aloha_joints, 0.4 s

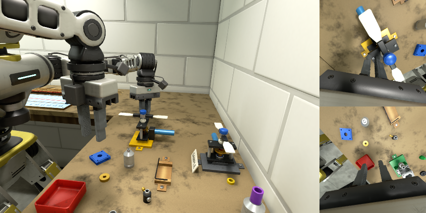R joints 139 42 -126 110 -57 80 -12, 393 -188 1021, 0 0 -100, 91 -41 0, 32. L joints 88 35 -79 95 92 -96 -167, 463 122 938, -1 -9 -100, -73 -68 7, 12. Torso joints 347. Base. Camera 553 -536 1210, -5 94 -33, 100 6 3
[1.534, 0.609, -1.375, 1.656, 1.610, -1.671, -2.912, 0.11, 2.429, 0.728, -2.206, 1.922, -0.992, 1.394, -0.215, 0.29, 0.347, 0.000, 0.000, 0.000]

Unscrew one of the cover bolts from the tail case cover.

[1.528, 0.605, -1.377, 1.643, 1.611, -1.664, -2.921, 0.00, 2.427, 0.727, -2.206, 1.917, -0.992, 1.395, -0.217, 0.29, 0.347, 0.000, 0.000, 0.000]
